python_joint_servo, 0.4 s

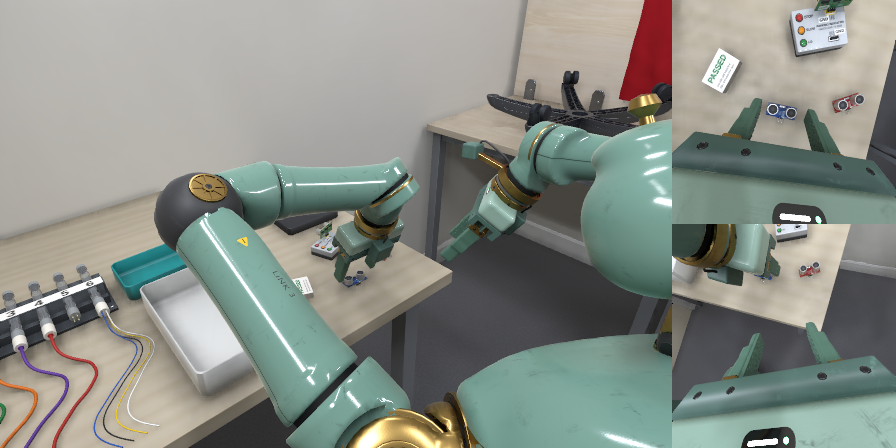R joints 134 15 -84 98 118 -77 43, 574 93 107, 24 52 -82, 91 -42 0, 60. L joints -23 138 55 112 -115 93 69, 617 256 33, 32 23 -92, 57 -82 -1, 60. Torso joints 59. Camera -53 278 514, 87 1 -50, -1 -100 -4
right.servo_j([2.332, 0.265, -1.460, 1.706, 2.056, -1.345, 0.756])
right.gripper.move(0.060)
left.servo_j([-0.395, 2.415, 0.962, 1.950, -2.013, 1.627, 1.212])
left.gripper.move(0.060)
torso.move(0.059)

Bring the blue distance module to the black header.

left.servo_j([-0.414, 2.415, 0.956, 1.961, -2.026, 1.608, 1.239])
